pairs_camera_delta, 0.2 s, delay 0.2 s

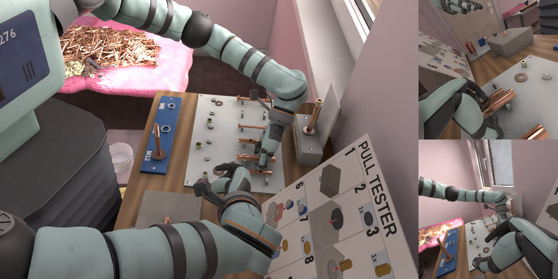R 5 67 617, -61 -4 79, 70 -50 52, 21, tips 13 16 104, 13 62 106, 5 37 62. L 119 54 856, -34 63 70, 8 -72 69, 19, tips 13 -17 91, 14 -60 92, 5 -36 62. Base. Camera 668, 4 -69 -72

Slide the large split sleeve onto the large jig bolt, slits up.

R: position x=+0 y=+0 z=+0 grip=-1 thumb thumb_x=+0 thumb_y=+1 thumb_z=+0 index index_x=+0 index_y=+0 index_z=+0 middle middle_x=+0 middle_y=+0 middle_z=+0 | L: position x=+0 y=+3 z=+3 rotation rx=+0.1 ry=+0.0 rz=-0.1 grip=-3 thumb thumb_x=+1 thumb_y=-2 thumb_z=-1 index index_x=+0 index_y=+1 index_z=+0 middle middle_x=+0 middle_y=+0 middle_z=+1 | base forward=+0 left=+0 turn_left=+0.0
